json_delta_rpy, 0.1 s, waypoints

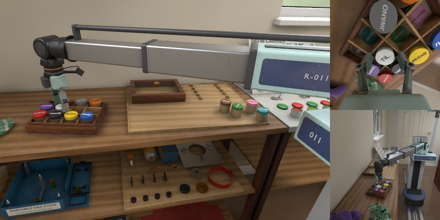R 832 -556 66, 0 0 -100, -52 86 0, 62. Base. Camera 641 278 487, -23 -84 -49, -97 24 4

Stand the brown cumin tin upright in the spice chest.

{"arm": {"position": {"x": -9.7, "y": 2.4, "z": 30.0}, "rotation": {"roll": 0.1, "pitch": -0.1, "yaw": 0.7}}}
